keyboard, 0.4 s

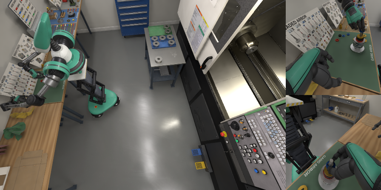R -1206 1174 816, 45 87 22, 44 0 -90, 6, tips 16 32 124, 15 62 125, 6 45 62, -11 43 56, -22 41 51. L -1257 1159 514, 37 87 33, 67 -1 -74, 35, tips 15 -13 125, 15 -81 125, 7 -44 74, -10 -41 66, -21 -39 60. Base. Camera 1361, -2 90 43, 100 2 0

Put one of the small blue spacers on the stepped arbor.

R> d1 f8 x6 thumb 0 -2 1 index 0 2 1 L> x1
